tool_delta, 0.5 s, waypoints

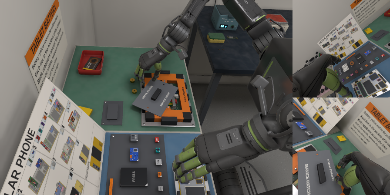R 51 634 701, 1 100 0, -96 1 -28, 32, tips 15 24 124, 24 70 126, 6 70 125, -10 40 66, -21 39 60. L 158 462 244, 0 100 0, 100 0 3, 96, tips 15 12 123, 21 -106 124, 4 -106 125, -13 -107 122, -28 -104 102. Base. Camera 710, 5 73 69, 100 -7 0

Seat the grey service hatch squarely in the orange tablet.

R547481507500500585501t500500500i500501500m500501500r500500500l500500500 L499500500500500500500 B500500500
